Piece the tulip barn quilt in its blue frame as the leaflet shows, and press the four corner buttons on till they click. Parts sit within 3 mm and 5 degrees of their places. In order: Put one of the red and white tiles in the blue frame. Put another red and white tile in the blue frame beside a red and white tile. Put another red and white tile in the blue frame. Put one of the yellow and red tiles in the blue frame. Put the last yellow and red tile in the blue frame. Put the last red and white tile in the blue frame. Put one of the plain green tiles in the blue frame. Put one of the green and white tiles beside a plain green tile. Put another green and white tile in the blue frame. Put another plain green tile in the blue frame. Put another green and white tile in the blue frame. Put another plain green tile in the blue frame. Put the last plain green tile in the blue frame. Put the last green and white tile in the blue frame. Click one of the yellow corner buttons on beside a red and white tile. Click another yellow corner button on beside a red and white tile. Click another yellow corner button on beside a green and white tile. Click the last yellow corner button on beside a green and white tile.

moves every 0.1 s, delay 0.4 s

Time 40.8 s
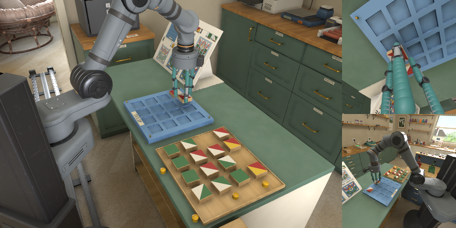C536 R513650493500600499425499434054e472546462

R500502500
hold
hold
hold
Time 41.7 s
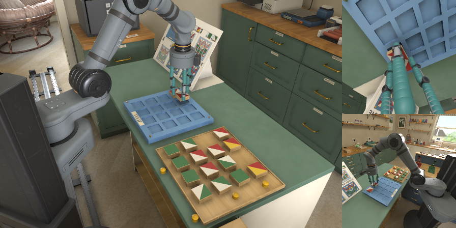C536 R511652498500600500426500433054e472548467

R500503499
hold
R500501499
hold
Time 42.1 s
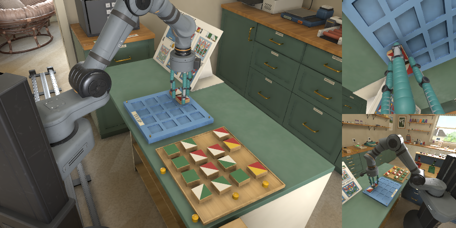C536 R511656498500600500425500434054e473549468

hold
R500501500
R500502500
R500502499
R500501499500500500510
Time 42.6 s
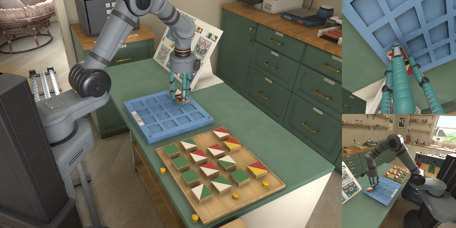C536 R511657498500600500425500434054e473549468

R500501499500500500507
hold
hold
R500498501
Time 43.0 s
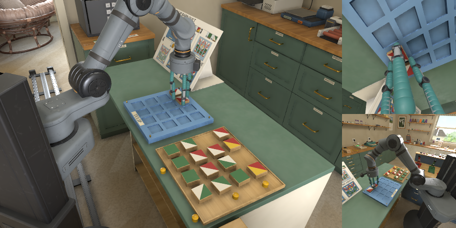C536 R511657498500600500425500434054e474550468

R500489501
R501480499
R502482494500502500500
R504489487500506500500
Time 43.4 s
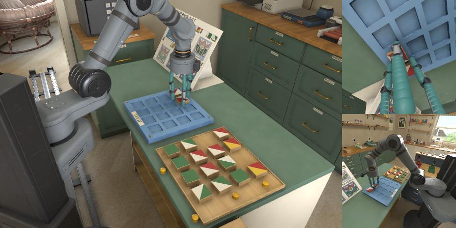C536 R511657498500600500425500434061e474550468

R509494475499510500500
R514496464500514500500
R516497456500517501500
R517498452500519501500
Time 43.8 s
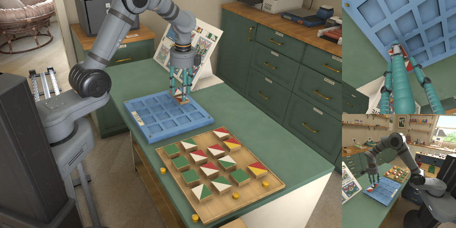C536 R512651496500600501423501436061e472547466

R517500451500520500500
R517500452499519500500
R517500452499519500500
R518500452499519500500
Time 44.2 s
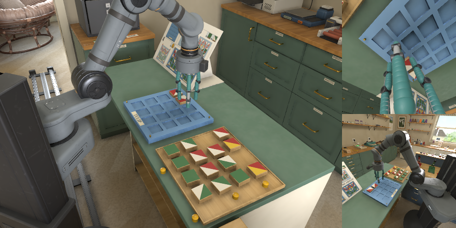C536 R518649480500600500411500455061e474544458

R518500451500519500500
R518500451500519500500
R518501452499519500500
R517502453499519500500
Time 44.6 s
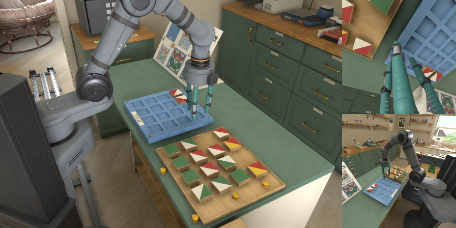C536 R525649458500600500401500483061e477543446

R515504456499518500500
R515505459500516500500
R511508470500511500500
R506510482499507499500
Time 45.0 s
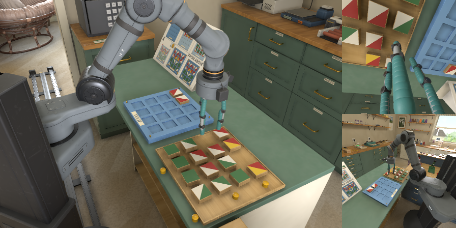C536 R533649437500600500401500513061e483544435

R502508494499503499500
R500504499
R500502500
hold
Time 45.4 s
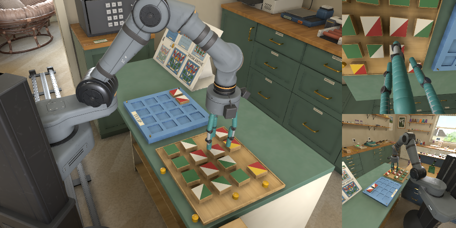C536 R538652421499600501406499533061e489547425

hold
hold
hold
R501504499500498500500
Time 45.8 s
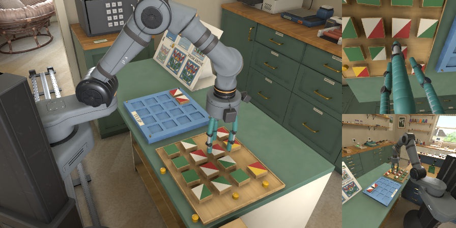C536 R539654421500600500406500535061e490548424

R502509499500497500500
R501512500500498500500
R500512500
R499508500
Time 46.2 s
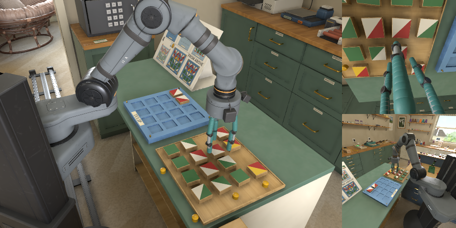C536 R539654421500600500406500534061e490548425

R500503500500500500484
R500501500
hold
hold
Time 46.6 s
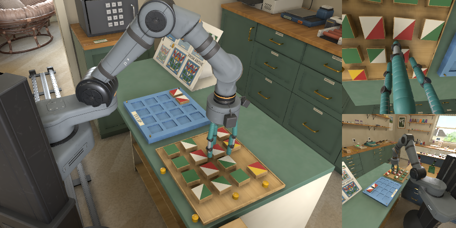C536 R539659420500600500405500532061e492550424

hold
hold
R500498500
R500489500
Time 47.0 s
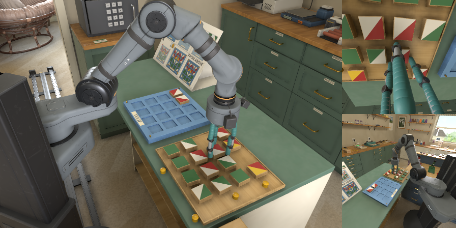C536 R539659420500600500405500532054e493550424

R500480501500499500500
R498479506500496500500
R496484513500491500500
R493489525500483500500
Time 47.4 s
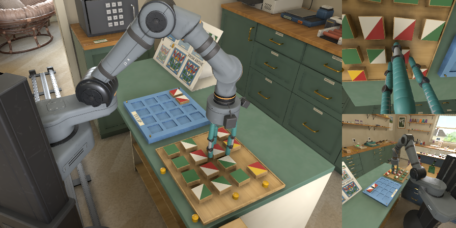C536 R539659420500600500405500532054e492550424

R490492536500476500500
R487495542500471500500e490494519
R486497546500468500500e491495520
R486499547500467501500
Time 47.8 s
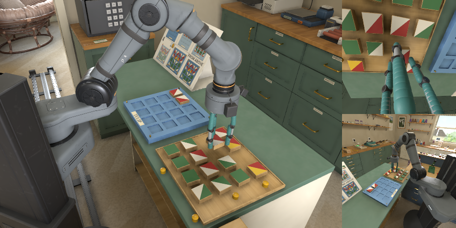C536 R538651424500600500402500522054e488547426

R486500548500467501500
R486500547501468500500
R485500547501468500500
R485500547501468500500
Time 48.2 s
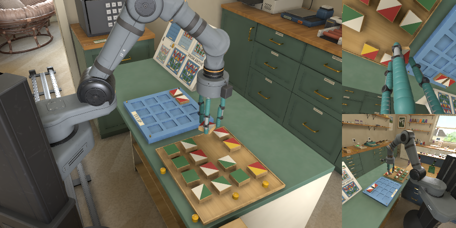C536 R532648443501600500403500476054e483544435

R486501547500468500500
R487502544500470500500
R488504539501473500500
R491505528501480500500
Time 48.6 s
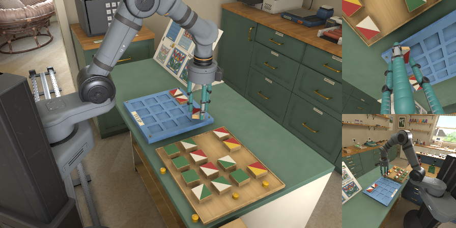C536 R526649464500600500426500432054e480544445

R495505517501488500500
R498505508
hold
R500502500500500500500
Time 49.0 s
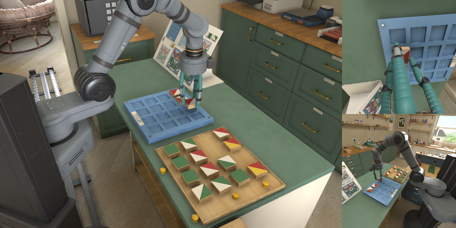C536 R521650481500600499459499409054e478546456

hold
hold
hold
R500506499500499500500
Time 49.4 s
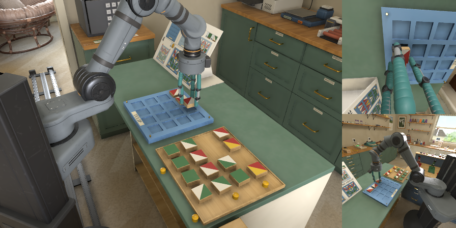C536 R520652486500600500469500405054e478547458

R500511499
R500510500
R499506500
R499504500
R500503500
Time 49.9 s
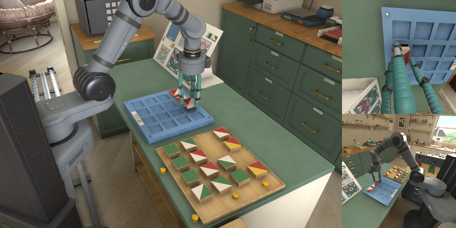C536 R519653485500600500469500405054e478547459

hold
hold
R500500500
hold
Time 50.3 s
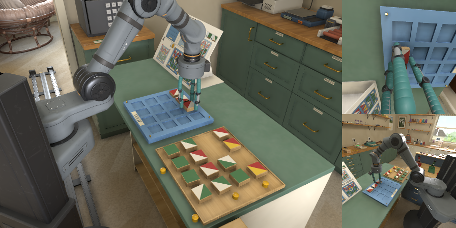C536 R519656485500600500470500405054e479548460

hold
R500502500
R500503500
hold
R500501500500500500510
R500500500500500500506
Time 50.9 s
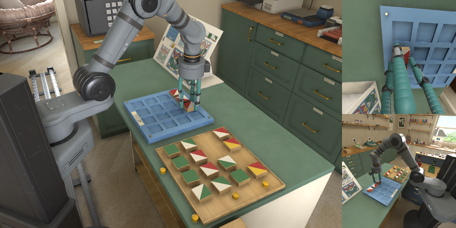C536 R519657485500600500470500405054e480549460

hold
hold
R500498500
R500490500
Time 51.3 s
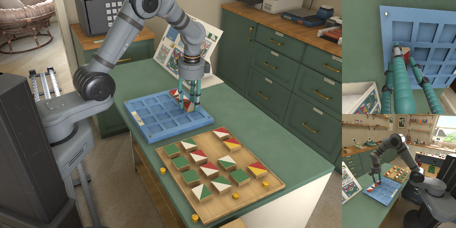C536 R519657485500600500470500405054e480549460

R500481499
R501482493500502500500
R502489485500505500500
R504494471500510501500
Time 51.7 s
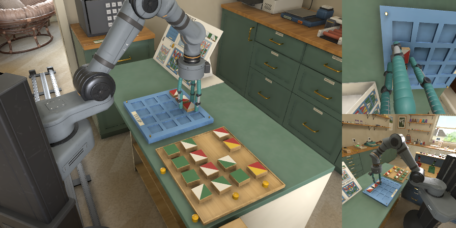C536 R519657485500600500470500405060e480549460

R505496458500514501500
R506497449500516500500
R506498446500518500500
R506499445500519501500
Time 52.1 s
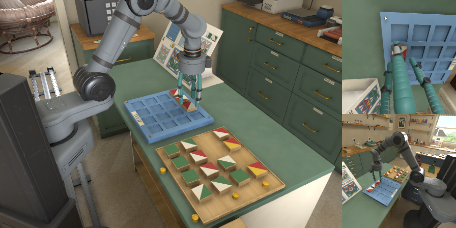C536 R520650482501600500466500406060e477546456

R507500445499518501500
R507500445499518500500
R507500445499518500500
R506500445499518500500
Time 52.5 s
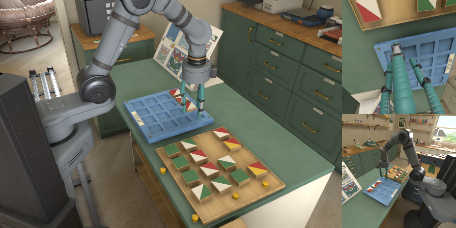C536 R522649462500600501445501417060e477542444

R506500444499519500500
R507501445500519500500
R507502446500518500500
R506504449499517500500
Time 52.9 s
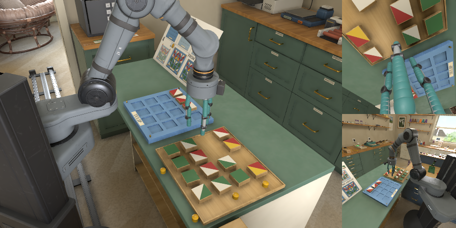C536 R525649437500600501424501435060e478540431

R505506454499515500500
R504509467499510500500
R502510480499507500500
R501508492
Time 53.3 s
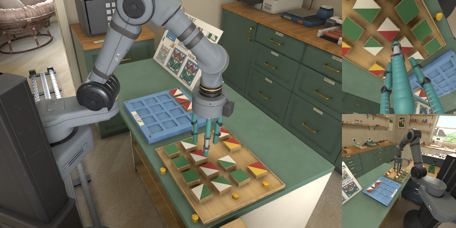C536 R528649413500600501409501459060e481541418

R501504498
hold
R500501500
hold
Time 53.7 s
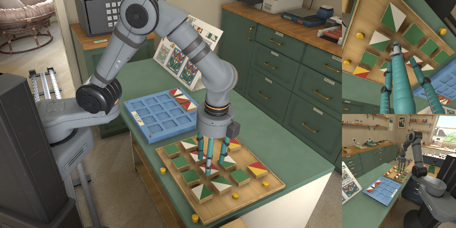C536 R529653398500600501403500476060e485543410

hold
hold
R499503501
R498507502
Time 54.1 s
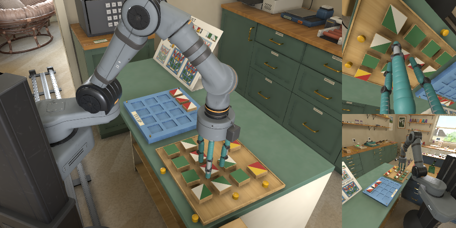C536 R530654397500600500403500477060e486544410

R499511502
R500512501
R500508500
R500503500500499500484e502500496
hold
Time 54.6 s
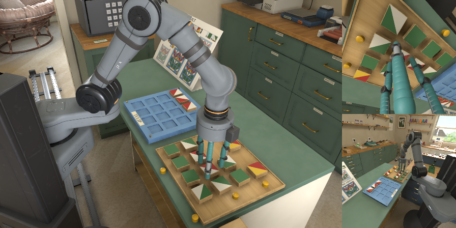C536 R529656398500600500403500476060e486544410

hold
hold
hold
hold
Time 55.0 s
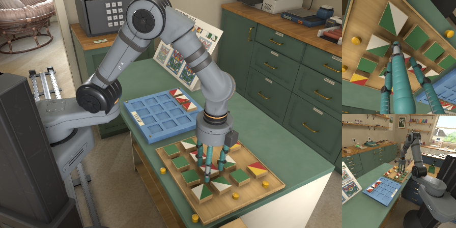C536 R529659398500600500403500476060e488545409

R500499500
R500489500
R500480501
R499479503500496500500
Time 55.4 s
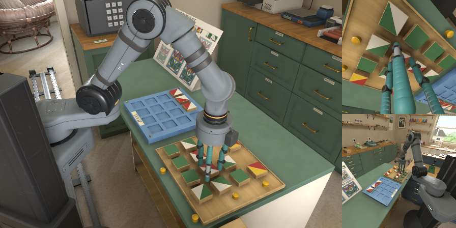C536 R529659398500600500403500476054e488545409

R499485507500491500500
R500490514500483500500
R500492521500476500500
R499495525500471501500
